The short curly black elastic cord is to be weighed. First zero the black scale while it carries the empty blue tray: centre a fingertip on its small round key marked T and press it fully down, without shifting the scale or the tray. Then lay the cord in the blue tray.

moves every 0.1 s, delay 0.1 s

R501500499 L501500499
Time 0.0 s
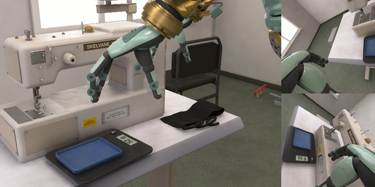C520 R518550449500600500400500497081t513490603i518589604m503590605e549480406 L495545371500600500600500503081t513510603i518411604m503411605e538492319

Rt506503501i500503499m500501500
Rt531522501i501508497m500508499
Rt548548489i503521488m500521494
Rt542569472i504526481m500528489
Rt510575460i504523481m500525486
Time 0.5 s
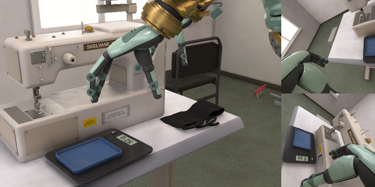C520 R518550449500600500400500497071t553520601i520603598m503604602e549480406 L495545371500600500600500503081t513510603i518411604m503411605e538492319

Rt487555468i502512488m500518487
Rt483527485i501504496m500508493
Ri501502498m500501499
Rt495498506i501495505m500474515
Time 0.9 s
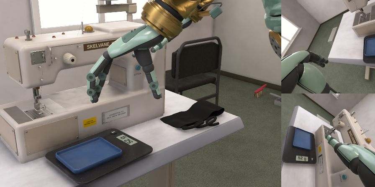C520 R518550449500600500400500497025t553584564i522617585m503626589e549480406 L495545371500600500600500503081t513510603i518411604m503411605e538492319

Rt492491511i502484512m501429510
Rt484486513i501478515m501413474
Rt480485509i502487509m501438453
Rt485490504i501491504
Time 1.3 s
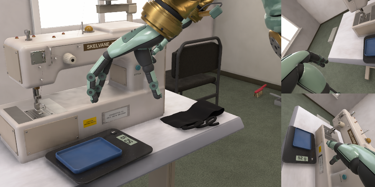C520 R518550449500600500400500497000t543576575i524603596m504556598e549480406 L495545371500600500600500503081t513510603i518411604m503411605e538492319

Rt492495502i500493503
Rt498498500i499495502m500500494
Rt500498500m500501495
R499502498500501500500t500498500i500499500
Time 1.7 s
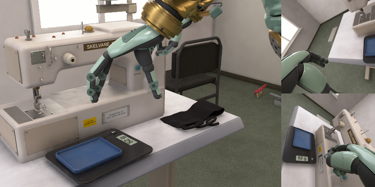C520 R518550449500600500400500497000t528567579i524593602m504533557e549480406 L495545371500600500600500503081t513510603i518411604m503411605e538492319

R496507498500504500500
R491516497500508500500
R486525496501512500500
R481532495501514501500
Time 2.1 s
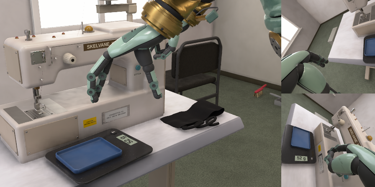C520 R515556448500600500400500505000t528565579i524592602m504534554e545483405 L495545371500600500600500503081t513510603i518411604m503411605e538492319

R479536494500516501500
R479537494500518500500
R479538494500517500500
R480536495500515501500
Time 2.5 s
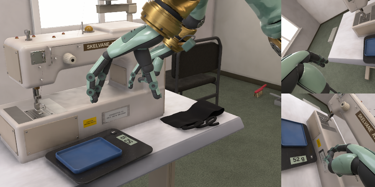C520 R507569446501600500404501527000t528565579i524592602m504534554e537490403 L495545371500600500600500503081t513510603i518411604m503411605e538492319

R483533495500512501500
R486529496500509501500
R488527496500506501500e486528494
R492522497501503500500e490523496
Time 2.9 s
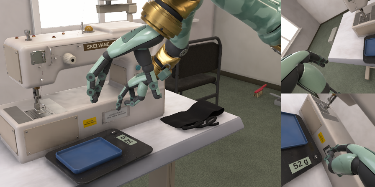C520 R498584445500600500410501544000t528565579i524592602m504534554e529502400 L495545371500600500600500503081t513510603i518411604m503411605e538491319

R495515498e494514501
R498508498e496508504
R500502499500500501500
hold
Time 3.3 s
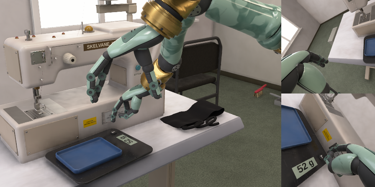C520 R495592444501600500412500547000t528565579i524592602m504534554e526509399 L495545371500600500600500503081t513510603i518411604m503411605e539491319

R502500499 L502500498
hold
hold
L501500499
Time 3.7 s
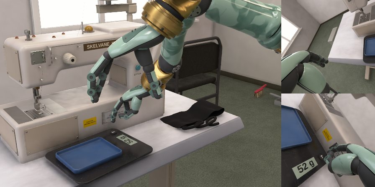C520 R495592444500600500412500547000t528565579i524592602m504534554e526509399 L495545371500600500600500503081t513510603i518411604m503411605e538491319

hold
R502499499
hold
R502499499
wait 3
Re501495507
Re502491512
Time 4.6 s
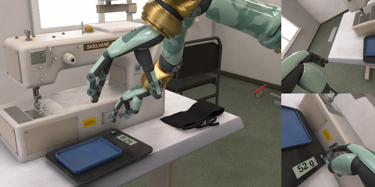C520 R496592444500600500412500547000t528565579i524592602m504534554e526508400 L495545371500600500600500503081t513510603i518411604m503411605e538491319

R501502499
R501507499e497503508
R500511499e496507507
R501514499
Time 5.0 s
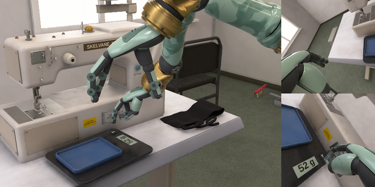C520 R496593444500600500412500547000t528565579i524592602m504534554e526507403 L495545371500600500600500503081t513510603i518411604m503411605e538491319

R501513499
R501510499
R502507499
R502505499
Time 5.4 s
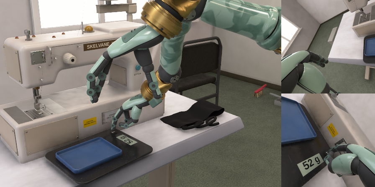C520 R495599444500600500412500547000t528565579i524592602m504534554e524512404 L495545371500600500600500503081t513510603i518411604m503411605e539491319

R502505499i500499501
R502506499
R501506499
hold
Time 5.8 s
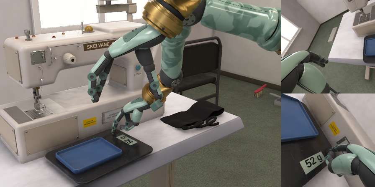C520 R496600444499600500412499547000t528565579i525594601m504534554e523514403 L496545371500600500600500503081t513510603i518411604m503411605e538492319

hold
hold
R501501500i499496501e499498501 L500496501e500496500
R501493500e499489501 L500488501e500488500
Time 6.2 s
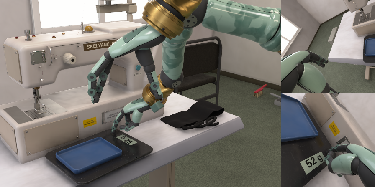C520 R496600444498600501412498547000t528565579i524594601m504534554e523515403 L495545371500600500600500503081t513510603i518411604m503411605e538492319

R501483500e500480502 L501480500e500481500
R503475499i500498501e501475502 L503475499e500478500
R504473498i501501500e501474501 L505473498e500479500
R503476498e500478501 L504477497e499481500
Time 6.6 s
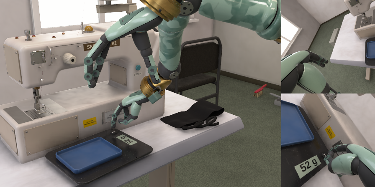C520 R495593444500600500412500547000t528565579i524590603m504534554e523504403 L495536371500600500600500503081t513510603i518411604m503411605e539482319

R502483498i500502499e498485501 L502484498e497484501
R500492499e498494502 L500493499e496490502
R500499500
hold
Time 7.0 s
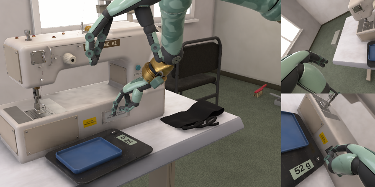C520 R496587444500600500412500547000t528565579i524592602m504534554e523500403 L495530371500600500600500503081t513510603i518411604m503411605e539476319

hold
hold
hold
Rt500496506i499500501m500499503
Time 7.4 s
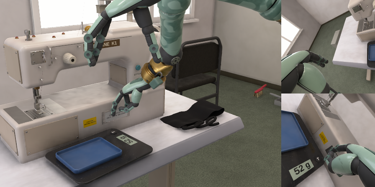C520 R496587444500600500412500547000t528565579i524592602m504534554e523500403 L495530371500600500600500503081t513510603i518411604m503411605e539476319

Rt498480519i497499502m500499517
Rt492449526i495497502m500519542
Rt489438519i495496502m499546546
Rt488447506m499554531 L502500499
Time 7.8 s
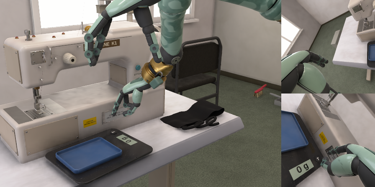C520 R496587444500600500412500547018t524535603i520591603m504539586e523500403 L495530371500600500600500503081t513510603i518411604m503411605e539476319

Rt491466498m499539510
Rm500519500
hold
Rt499503500i500498501m500498500
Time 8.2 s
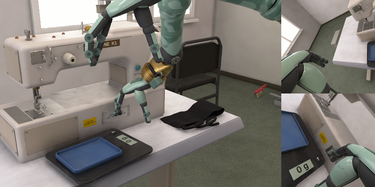C520 R496587444500600500412500547081t513491604i518589604m504588605e523500403 L495530371500600500600500503081t513510603i518411604m503411605e539476319

R506499501500501500500t499513501i500489501m500488500
R513499503500503500500t500515501i500488501m500488500
R523499508500505500500t500512500i500488500m500488500
R534499512500506500500t500510500i500490500m500488500
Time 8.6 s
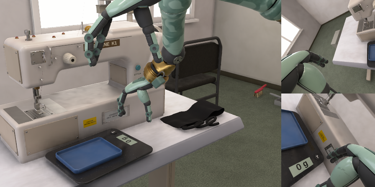C520 R499587445500600500413500550061t513504605i518578606m504577605e523500404 L495530371500600500600500503081t513510603i518411604m503411605e539476319

R542499515500508500500t500512500i500489500m500488500
R546498517500509500500t500513500i500489500m500488500
R548498518500510500500t500511500i500489500m500488500e498509519
R548499518500510499500t500510500i500488500m500489500e498511521
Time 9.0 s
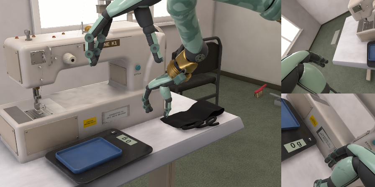C520 R517586452499600500420500560034t513517605i518565606m504563605e522502411 L495530371500600500600500503081t513510603i518411604m503411605e539476319

R545500517500509499500t500504499i500496499m500498499
R542502516500508500500t500501500i500497500m500498500
R536507514500506500500t500504499i500496499m500498500
R530511511501505499500t501514496i500489498m500494499
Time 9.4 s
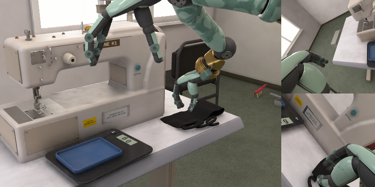C520 R536587460499600500429500570021t513523605i518557605m504556605e523509425 L495530371500600500600500503081t513510603i518411604m503411605e539476319

R520511506t500501500i500499500m500499500
R511510502500501500500t501507498i500496499m500497499
R505506501t499494502i500503501m500501501
hold
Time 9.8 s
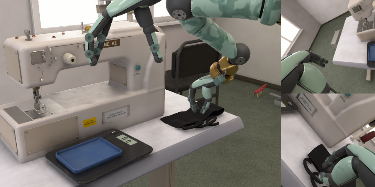C520 R544591463500600500431500572009t513530603i518551604m504552605e525515430 L495530371500600500600500503081t513510603i518411604m503411605e538476319

hold
hold
R501505499
R501510499
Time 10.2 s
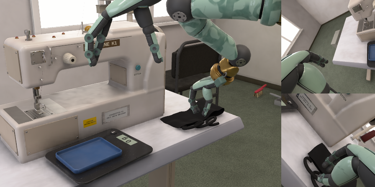C520 R543591463500600500431500572016t512525605i518553605m504554606e525515430 L495530371500600500600500503081t513510603i518411604m503411605e539476319

R501513499
R501515499
R501514499
R501511499e499510496
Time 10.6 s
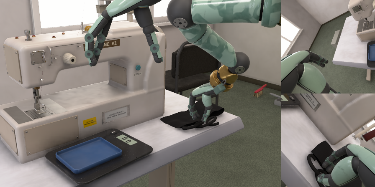C520 R543597463500600500431500572016t512525605i518553605m504554606e526519431 L495530371500600500600500503081t513510603i518411604m503411605e539476319

R501508499e501510497
R501507499
R501504499
hold
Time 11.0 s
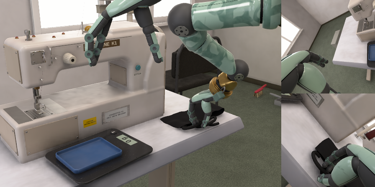C520 R543602463500600500431500572016t512525605i518553605m504554606e526524430 L495530371500600500600500503081t513510603i518411604m503411605e539476319

hold
Rt500505500i500497500m500495500
Rt500506500i500496500m500494500
Rt500506500i500496500
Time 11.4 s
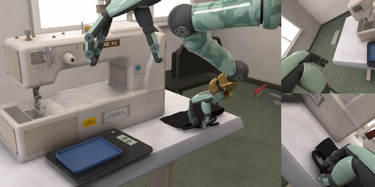C520 R543602463500600500431500572013t512527605i518552605m504552606e526524430 L495530371500600500600500503081t513510603i518411604m503411605e538476319

Rt500506500i500495500m500494499
Rt500507500i500494500m500494500
Rt500508499i500493499m500494499
Rt500503499i500497499m500492499
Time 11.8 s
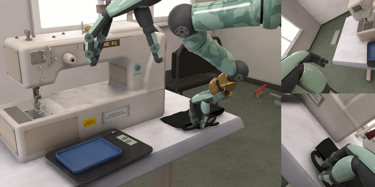C520 R543601463500600500431500572007t513529606i518550607m504548607e526523430 L495530371500600500600500503081t513510603i518411604m503411605e538476319

Rt500509498i500494499m500495498
Rt501514496i499492498m500494497
Rt501519494i499490496m500494496
Rt501519494i499489496m500493496
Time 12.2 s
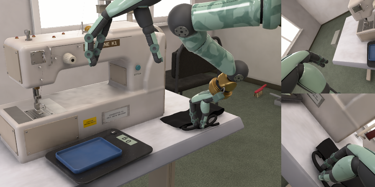C520 R543601463500600500431500572006t512530606i518548606m503547607e526523430 L495530371500600500600500503081t513510603i518411604m503411605e539476319

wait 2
R502494498
R501487497
R498481496
R494478495
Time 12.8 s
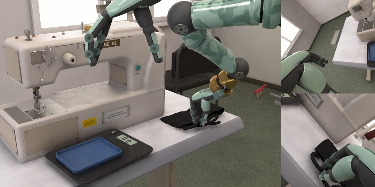C520 R543598462500600500431500572005t512530606i518548606m502547607e525519429 L495530371500600500600500503081t513510603i518411604m503411605e539476319

R494480495
R495486496
R498493499
hold
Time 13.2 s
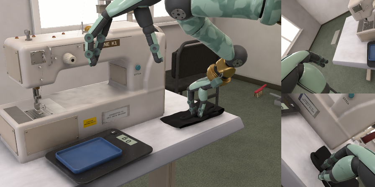C520 R540591461500600500431500572005t512530606i518548606m502547607e524513427 L495530371500600500600500503081t513510603i518411604m503411605e539476319

hold
R501500499
R500499498
R496497494500498500500
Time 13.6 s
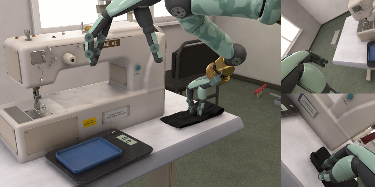C520 R540590461500600500431500572005t512530606i518548606m502547607e524512427 L495530371500600500600500503081t513510603i518411604m503411605e539476319

R489495490500495500500
R480492483500492500500
R471490477500489500500
R464490472500487500500
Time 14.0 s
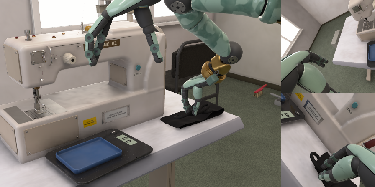C520 R535588457500600500426500567005t512530606i518548606m502547607e523509421 L495530371500600500600500503081t513510603i518411604m503411605e539476319

R461491469500485501500e501482463
R460493469500485501500e504485467
R459496469500485500500e506482478
R459498468500485500500e506484484
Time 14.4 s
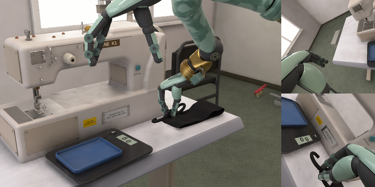C520 R515585443500600500412500548005t512530606i518548606m502547607e524498404 L495530371500600500600500503081t513510603i518411604m503411605e539476319

R459500468499485501500e505487492
R459500468499485501500e504492496
R459499469500485501500
R460499469500485500500
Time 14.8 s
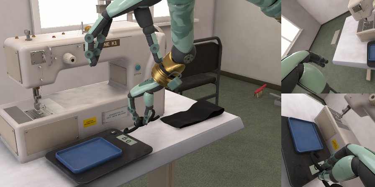C520 R499585431500600500404501529005t512530606i518548606m502547607e525494401 L495530371500600500600500503081t513510603i518411604m503411605e539476319

R462500470500486500500
R467501474500488501500
R473502478499491501500
R478505482499493501500
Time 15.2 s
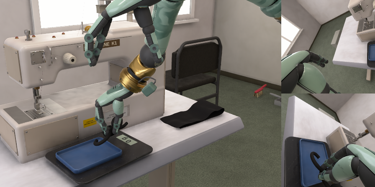C520 R482585419501600501400501509005t512530606i518548606m502547607e525494400 L495530371500600500600500503081t513510603i518411604m503411605e539476319

R482507486500495501500
R488508490
R494508492500499500500
R498505495
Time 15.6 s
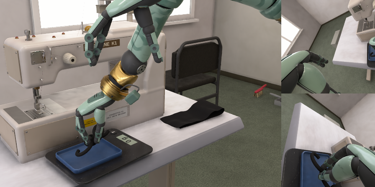C520 R473588413500600500400500501005t512530606i518548606m502547607e524499401 L495530371500600500600500503081t513510603i518411604m503411605e539476319

hold
hold
hold
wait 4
R503504499500499500500
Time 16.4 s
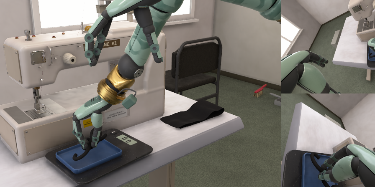C520 R472589412501600500400501501005t512530606i518548606m502547607e523500402 L495530371500600500600500503081t513510603i518411604m503411605e539476319

R503508499
R502509499499499500500
R501508499
R502507499
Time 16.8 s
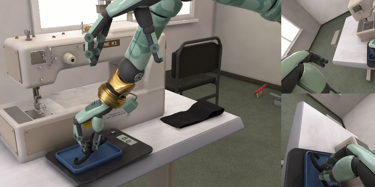C520 R472593412501600499400501499005t512530606i518548606m502547607e522503403 L495530371500600500600500503081t513510603i518411604m503411605e539476319

R502506499i499490496
R502504499t501513496i500494497m501496497e498507505
Rt501503498i500501499m501502498e499503506
Rt501495498i500505499m501506498
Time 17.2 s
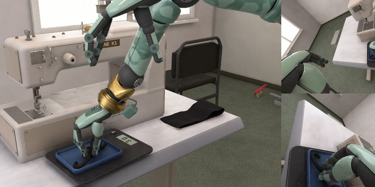C520 R472595412501600499400501499006t512530606i518549606m503548607e522505403 L495530371500600500600500503081t513510603i518411604m503411605e539476319

Rt500494499i500505499m501506499
Rt500493499i500506499
Rt500497500i500503500m500502500
Ri500501500
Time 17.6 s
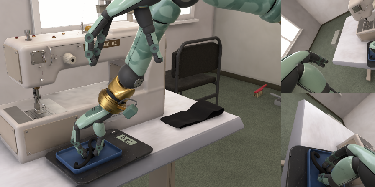C520 R472595412501600499400501499016t512525604i518553605m504554605e522505403 L495530371500600500600500503081t513510603i518411604m503411605e539476319

hold
hold
R502493499
R502485499
